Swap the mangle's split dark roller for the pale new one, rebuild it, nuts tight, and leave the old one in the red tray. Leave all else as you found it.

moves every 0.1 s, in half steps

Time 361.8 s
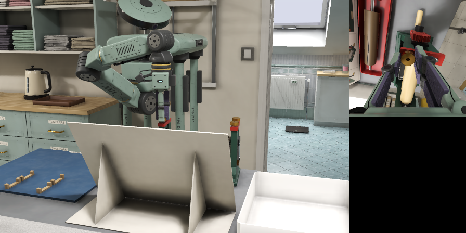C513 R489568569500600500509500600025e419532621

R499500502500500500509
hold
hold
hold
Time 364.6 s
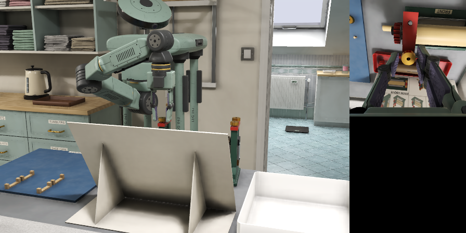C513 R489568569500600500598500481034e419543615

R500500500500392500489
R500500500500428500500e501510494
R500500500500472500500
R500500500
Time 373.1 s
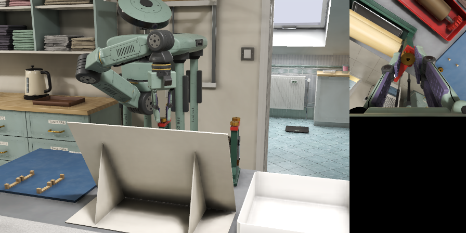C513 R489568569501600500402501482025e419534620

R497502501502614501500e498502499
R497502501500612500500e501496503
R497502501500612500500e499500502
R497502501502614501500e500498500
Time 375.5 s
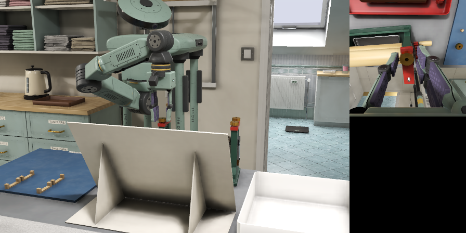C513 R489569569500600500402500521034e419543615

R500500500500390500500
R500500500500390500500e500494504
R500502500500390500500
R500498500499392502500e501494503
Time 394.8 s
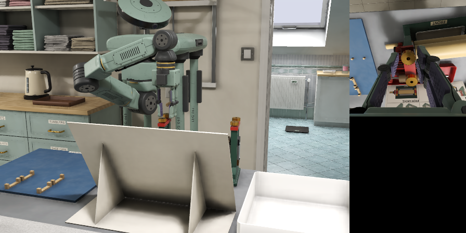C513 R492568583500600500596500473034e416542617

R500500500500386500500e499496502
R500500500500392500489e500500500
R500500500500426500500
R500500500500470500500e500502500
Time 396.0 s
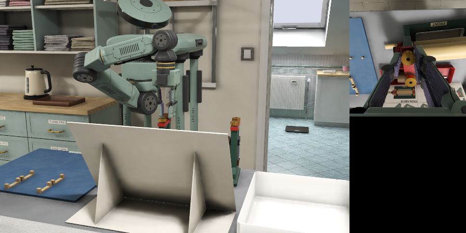C513 R492568583500600500590500456025e415533623

R498500499500614500500e500506496
R498500499500614500500e500498500
R498500499500614500500e501500498
R498500499499614502500e502498501
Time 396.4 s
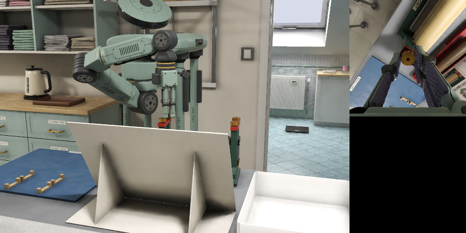C513 R492568583501600500525500403025e415534623

R498500499500612500500e502494504
R497500498500610500500e500500500
R497500498500614500500e500504496
R497500498500614500500e500498500
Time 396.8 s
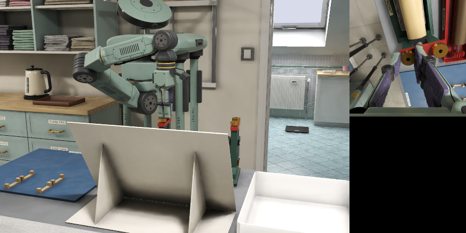C513 R493568583501600500443500418025e415534623

R497500498502612501500e501500498
R497500498502612501500e502504497
R497500498500612500500e501496503
R496500500499612502500e501498503
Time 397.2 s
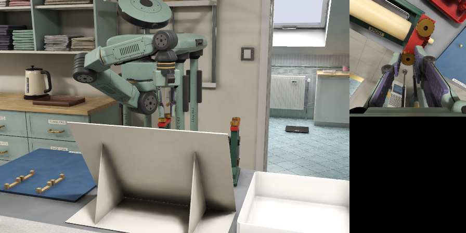C513 R493568583501600500401501489025e416533623

R496500500499614502500e501502498
R496500500500612500500e499498502
R497500501500610500500e500498500
R497500501502612501500e500504496
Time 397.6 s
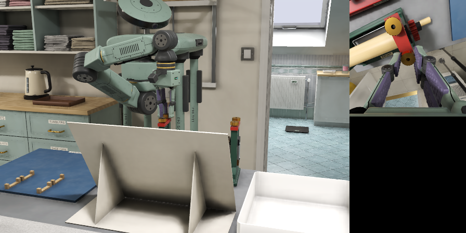C513 R493568583500600499427501568025e415533623

R497500501502610501500e501494503
R497500501500608500500e501480514
R497500501500576500500e501486510
R497500501502528501500
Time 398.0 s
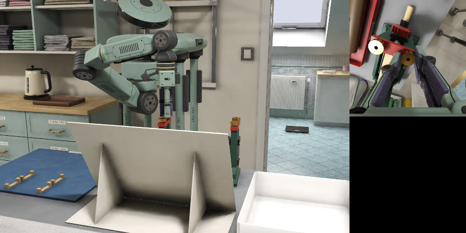C513 R492568583501600500491500600025e415531625

hold
hold
R499500502499498502509
hold
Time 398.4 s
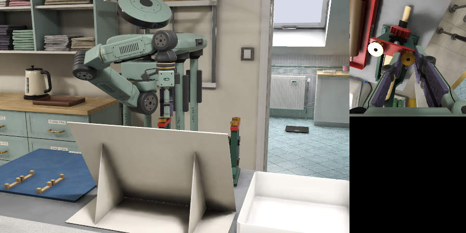C513 R492569583500600500494500600025e415531625

hold
hold
R500500500500482500500
R500500500500438500500
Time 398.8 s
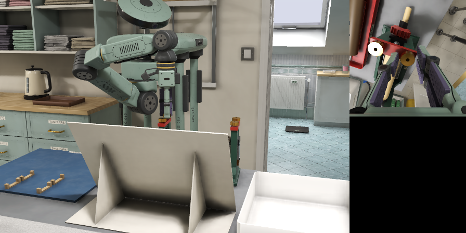C513 R492568583500600500488500599034e415531624

R500500500500402500500e502544469
R501500498500390500500
R500500500500390500500
R500500500500388500500e505522484
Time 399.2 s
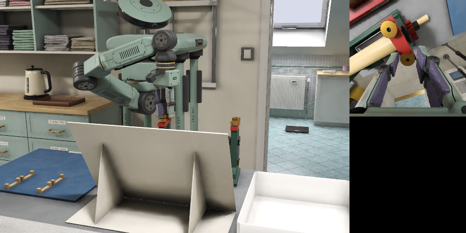C513 R492568583501600500421501561034e416541618

R500500500499388502500e503498499
R500500500499390502500e504500498
R500500500500388500500e500500500
R500502500500390500500e501502498
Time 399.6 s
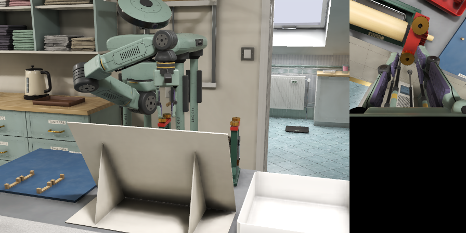C513 R492568583500600500402500480034e416542618

R500500500500390500500e501502498
R500500500500388500500e501494503
R500500500500388500500e501500498
R500500500500390500500e500500500
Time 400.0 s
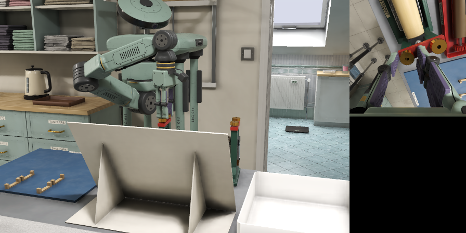C513 R492568583500600500450500413034e416542617

R500500500500388500500e501502498
R500498500500388500500e501502498
R500500500500390500500e500494504
R500500500500390500500e500500500
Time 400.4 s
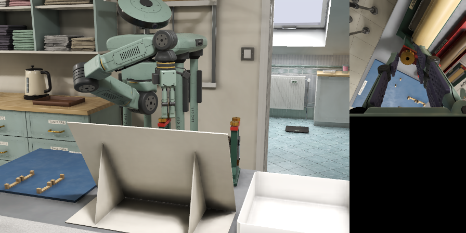C513 R492568583500600500534500406034e416541618

R500500500500390500500e501502498
R500500500500386500500e500500500
R500500500500388500500e500500500
R500500500500388500500e499496502
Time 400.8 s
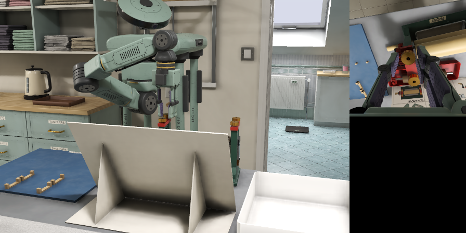C513 R492568583500600500593500464034e416542617

R500500500500390500500e500500500
R500500500500390500500e501504498
R500500500500406500489
R500498500500450500500
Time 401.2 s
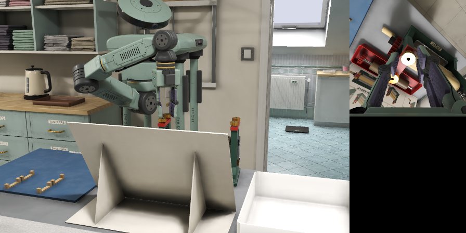C513 R492568583500600500591500542034e417543616

hold
R500500500
R498500499500500500500
hold
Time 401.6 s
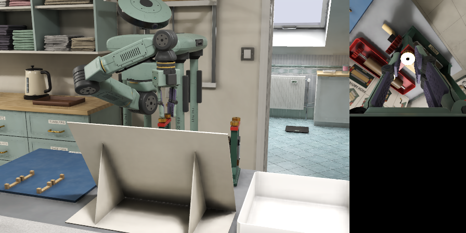C513 R492568583500600500588500548025e417544616

R498500499500518500496
R498500499499562502500e493470519
R497500501499598502500
R497500501500612500500
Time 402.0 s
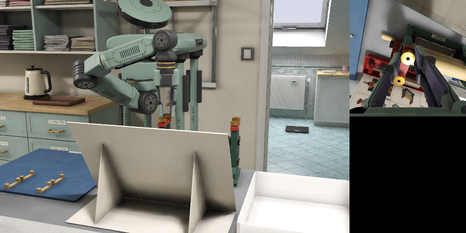C513 R492568583500600500600500498025e416539619

R498500499500616500500
R498500499500616500500e500474519
R498500499500612500500e500500500
R498500499500614500500e500504496
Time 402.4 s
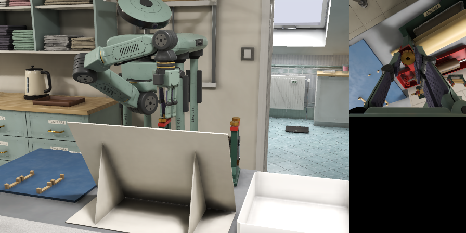C513 R492568583500600500563500422025e415534623

R498500499500612500500e501496503
R498500499500612500500e501496503
R498500499500616500500e502496501
R498500499500616500500e502496501
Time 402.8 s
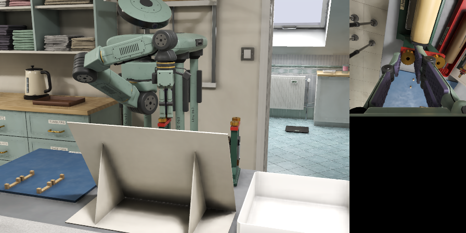C513 R492568583501600500483500401025e415533623

R498500499500612500500e502502497
R498500499502612501500e502504497
R498500499502612501500e502498501
R498502499500612500500e500502500
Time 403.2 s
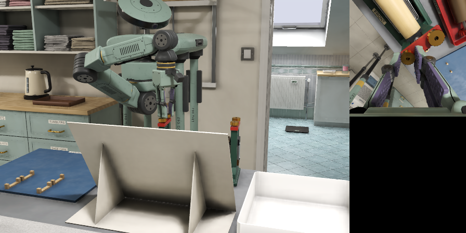C513 R492568583500600500421500439025e416533623

R498502499500616500500e499504497
R497502498500614500500e501494503
R497502498500614500500e499496502
R497502498500614500500e500502500
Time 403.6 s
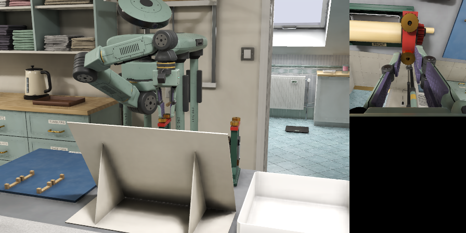C513 R493568583500600500405500530025e415533623

R497502498500614500500e501498503
R497502498500614500500e500502500
R497502498500616500500e500504496
R497502498502612501500e501494503
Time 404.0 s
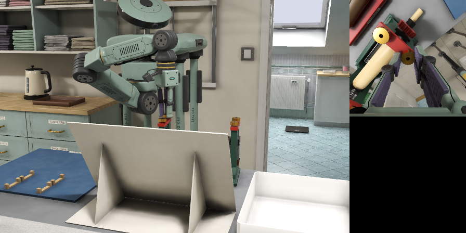C513 R493568583501600500461500592025e415534623

R497502501502594501500
R497502501499552502500
hold
hold
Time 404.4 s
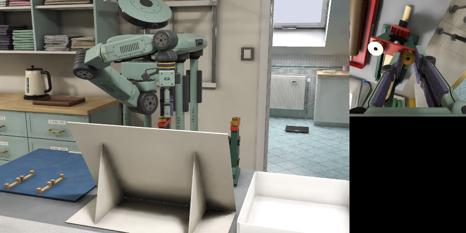C513 R493568583500600500493500600025e416530625

R500500500500500500500
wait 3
R500500500500500500510
hold
hold
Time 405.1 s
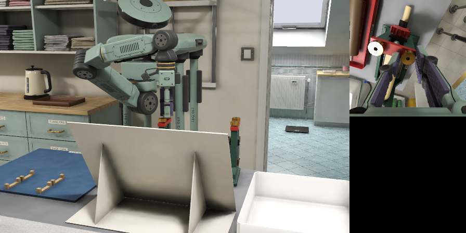C513 R493568583500600500493500600033e416530625

hold
R500500500
R498500499500470500500
R497500501500424500500
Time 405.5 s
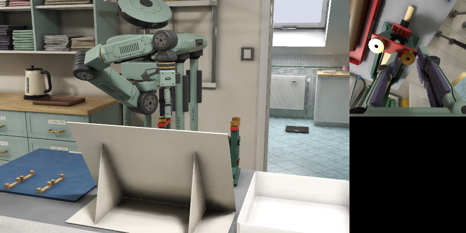C513 R492568583501600500476500597035e416531625

R497502501499398502500
R500502500499390502500e504550465
R500500500502386501500
R500500500502388501500e505520484
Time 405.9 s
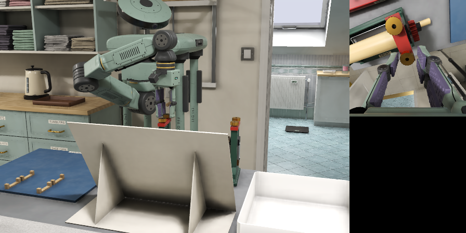C513 R492568583500600500417500556035e416542618

R500500500500388500500e500506496
R500500500500388500500e500500500
R500502500500390500500e500492504
R500500500500388500500e500500500
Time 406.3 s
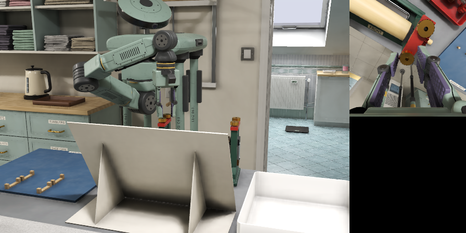C513 R492568583500600500407500463035e416541618

R500500500498390499500e500502500
R501500498500388500500e500500500
R500500500500388500500e501502498
R500500500500388500500e499496502
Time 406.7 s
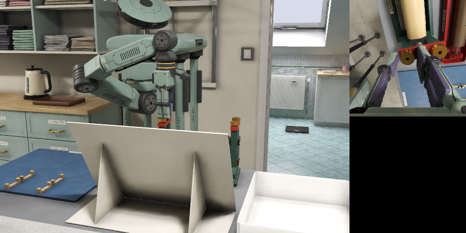C513 R492569583500600500466500406035e416542617

R500500500500390500500e499498502
R500500500500388500500e501502498
R500500500500386500500e500502500
R500500500500386500500e500500500
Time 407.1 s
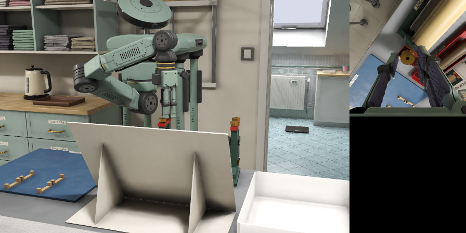C513 R492568583500600500549500413035e416542617

R500500500500388500500e499498502
R500500500500388500500e499498502
R500500500500388500500e499504497
R500500500500386500500e500500500
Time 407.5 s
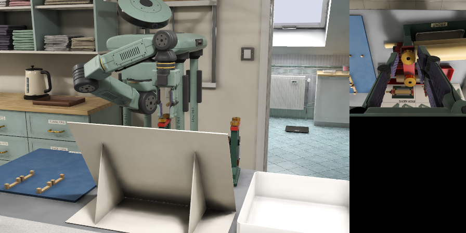C513 R492568583500600500598500480035e416542617

R500500500500386500500e499498502
R500500500500390500488e499498502
R500500500500420500500
R500500500500462500500
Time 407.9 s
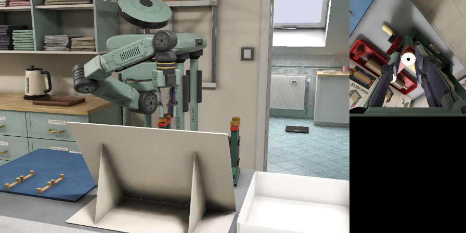C513 R492568583500600500588500547025e416542617

hold
hold
R500500500500532500500
R500500500500578500497
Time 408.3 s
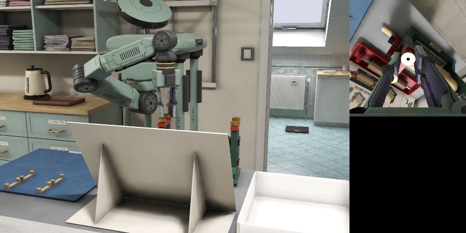C513 R492568583500600500595500531025e416542617

R500500500500602500500
R500500500500610500500e497448536
R498500499500614500500e500466523
R498500499499614502500e501492505
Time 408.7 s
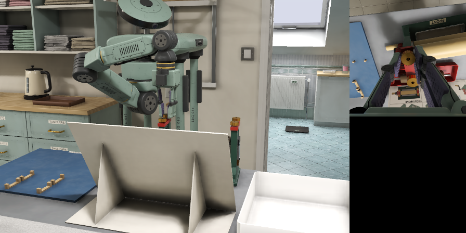C513 R492568583500600500591500459025e415534623

R498500499500610500500e502498501
R499500497500612500500e501502498
R499500497500612500500e501506494
R499500497499612502500e501500498
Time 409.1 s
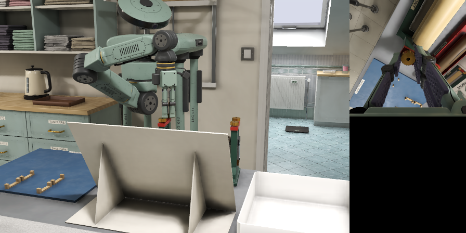C513 R492569583500600500519500402025e415534623

R498500499499610502500e500500500
R497500498500612500500e499498502
R497500498500612500500e500494504
R497500498500612500500e500500500
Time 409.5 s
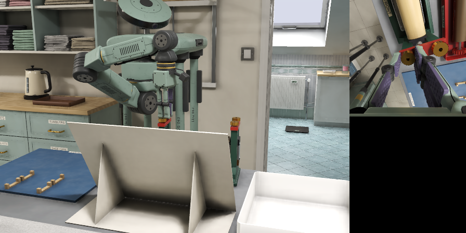C513 R493569583500600500438500422025e416533623

R497500498500614500500e499506497
R497500498499612502500e500500500
R497500498499614502500e500500500
R496500500500610500500e499504497
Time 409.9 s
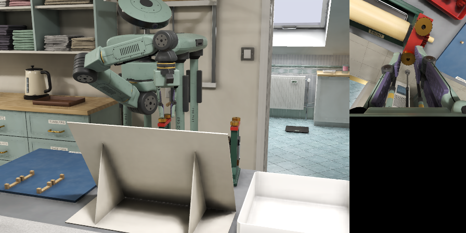C513 R493569583500600500400500495025e416534623

R496500500502614501500e500494504
R497502501502612501500e501496503
R497502501499610502500e499504497
R497502501500610500500e500500500
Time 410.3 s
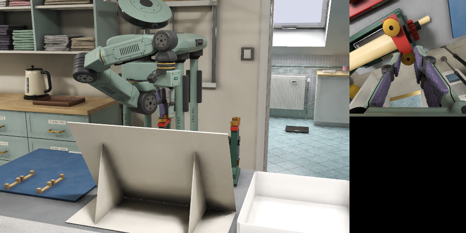C513 R493569583500600500423501564025e415534623

R497502501500614500500e499500502
R497502501502612501500
R497502501502582501500e501476517
R497500501500538500500
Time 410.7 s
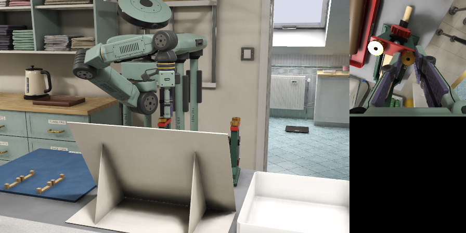C513 R492569583500600500490500600025e416530625

hold
hold
R499500502501498503509
hold
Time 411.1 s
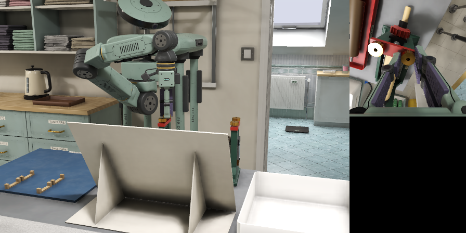C513 R492569583500600500494500600027e416530626

hold
hold
R500500500500488500500
R500500500500448500500
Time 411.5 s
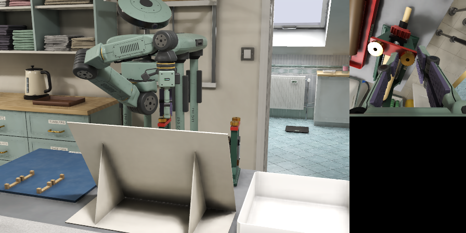C513 R492569583500600500485500599034e416530625

R500500500500410500500
R501502498500394500500
R500502500500394500500e502550466
R500500500500392500500e504538474
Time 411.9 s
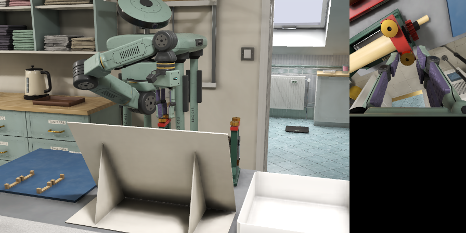C513 R492569583500600500418500558034e416540619

R500500500500390500500e503518488
R500500500500394500500e500500500
R500500500500392500500e501502498
R500500500500390500500e500500500
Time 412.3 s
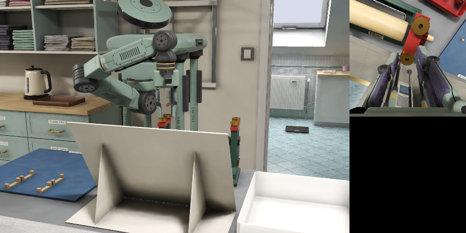C513 R492569583500600500401500489034e416542617

R500500500500392500500e500500500
R500500500499392502500e500500500
R500500500500394500500e499498502
R500500500500392500500e500502500
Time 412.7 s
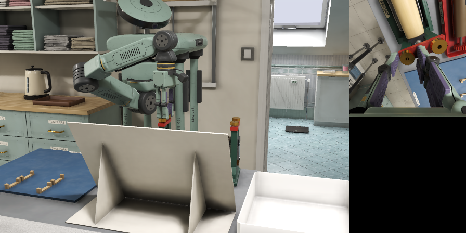C513 R492569583500600500449500414034e416542617

R500500500500390500500e499498502
R500500500500390500500e500500500
R500500500500392500500e500500500
R500502500500394500500e499498502
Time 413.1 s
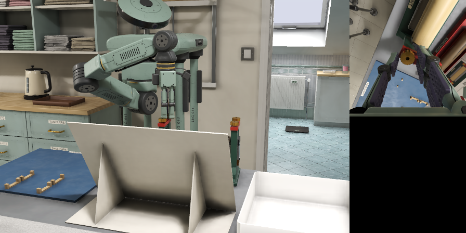C513 R492569583500600500520500402034e416542617

R500500500500392500500e500500500
R500500500500392500500e500500500
R500500500500392500500e500500500
R500500500500392500500e500500500
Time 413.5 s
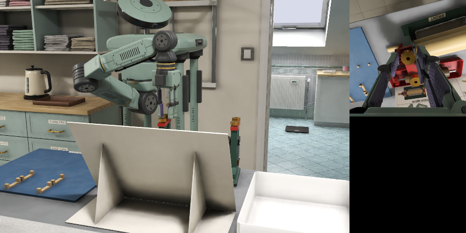C513 R492569583500600500591500458034e416542617

R500500500500392500500e499498502
R500500500500392500500e501502498
R500500500500392500500e500500500
R500500500500390500500
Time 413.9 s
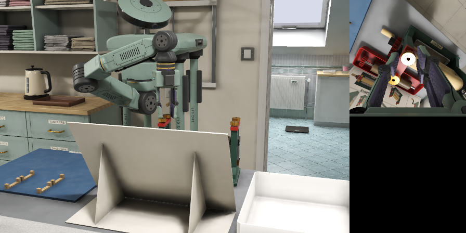C513 R492569583500600500592500539034e416542617

R500500500500404500500e505524484
R500500500500440500500
R500500500
hold
